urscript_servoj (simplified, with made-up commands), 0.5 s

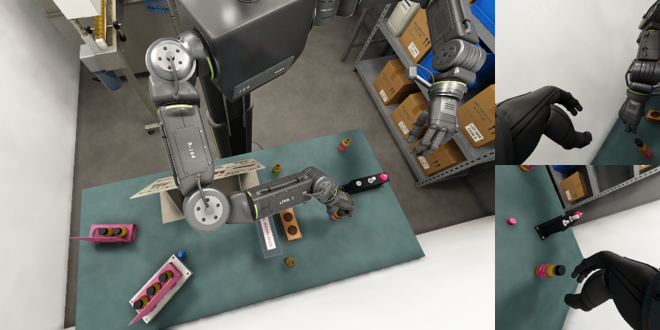R joints 66 24 -97 98 26 -49 19, 527 24 129, 44 -19 -88, 38 93 -1, 27, tips 13 19 105, 20 59 106, 6 60 105, -8 34 55, -18 33 50. L joints 93 78 -94 121 105 -26 -13, 494 189 367, 25 -37 -89, -61 66 -44, 37, tips 13 -15 104, 20 -64 105, 5 -65 105, -8 -33 55, -18 -33 50. Torso joints 926. Base. Camera 476 -282 853, -32 20 -93, 56 83 -1
right: servoj([1.1580, 0.4177, -1.6850, 1.7111, 0.4583, -0.8552, 0.3337])
right: rq_move(168)
right: set_thumb([0.013, 0.019, 0.105])
right: set_index([0.020, 0.059, 0.106])
right: set_middle([0.006, 0.060, 0.105])
right: set_ring([-0.008, 0.034, 0.055])
right: set_little([-0.018, 0.033, 0.050])
left: servoj([1.6252, 1.3527, -1.6447, 2.1098, 1.8335, -0.4558, -0.2296])
left: rq_move(137)
left: set_thumb([0.013, -0.015, 0.104])
left: set_index([0.020, -0.064, 0.105])
left: set_middle([0.005, -0.065, 0.105])
left: set_ring([-0.008, -0.033, 0.055])
left: set_little([-0.018, -0.033, 0.050])
set_torso([0.926])
set_base([0.000, 0.000, 0.0000])

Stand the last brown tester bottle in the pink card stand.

right: servoj([1.1275, 0.2831, -1.6910, 1.5705, 0.3894, -0.8495, 0.3714])
right: rq_move(170)
right: set_thumb([0.013, 0.020, 0.105])
right: set_index([0.020, 0.060, 0.106])
right: set_middle([0.006, 0.059, 0.105])
left: servoj([1.6266, 1.3517, -1.6441, 2.1104, 1.8327, -0.4564, -0.2267])
left: rq_move(135)
left: set_thumb([0.013, -0.014, 0.104])
left: set_middle([0.005, -0.065, 0.106])
left: set_ring([-0.008, -0.034, 0.055])
left: set_little([-0.018, -0.033, 0.049])
